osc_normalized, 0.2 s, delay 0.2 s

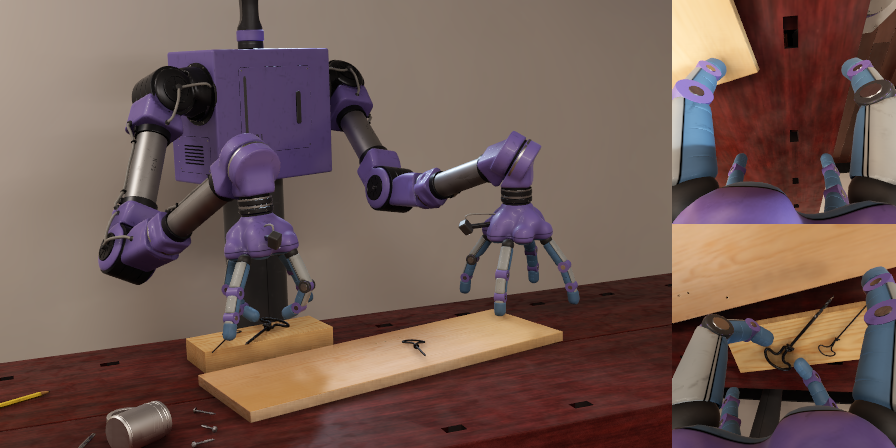R 540 -380 66, 12 3 -99, -93 -35 -12, 49, tips 0 -33 166, 129 0 170, 0 35 170, -130 0 169. L 697 119 39, -2 5 -100, -95 -31 0, 195, tips 0 110 179, 110 0 179, 0 -110 179, -110 0 179. Camera 1701 -1286 490, -73 66 -18, 68 73 -3

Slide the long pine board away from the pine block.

[0.124, 0.060, 0.123, 0.077, -0.064, -0.189, -0.66, 0.000, -0.139, -0.001, 0.000, 0.000, 0.000, 0.000, 0.150, -0.003, -0.008, 0.000, -0.004, 0.000, 0.000, 0.000, 0.000, 0.000, 0.000, -1.00, 0.000, 0.000, 0.000, 0.000, 0.000, 0.000, 0.000, 0.000, 0.000, 0.000, 0.000, 0.000]
